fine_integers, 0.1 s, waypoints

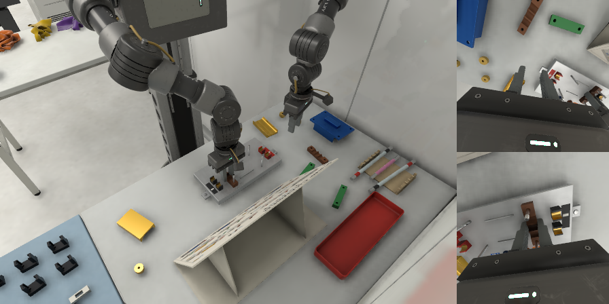R 538 -51 38, 1 0 -100, 17 -99 0, 19. L 520 219 123, 0 -1 -100, 41 -91 1, 32. Base. Camera 1077 -318 797, -61 31 -73, 47 88 -2
53818,-5136,3795,31291,2699,142,1949,52005,21942,12256,30641,6623,-24,3158,0,0,0

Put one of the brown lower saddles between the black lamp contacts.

53854,-5130,3777,31294,2711,2,3249,52121,21869,12225,30646,6622,-42,3158,5,0,4
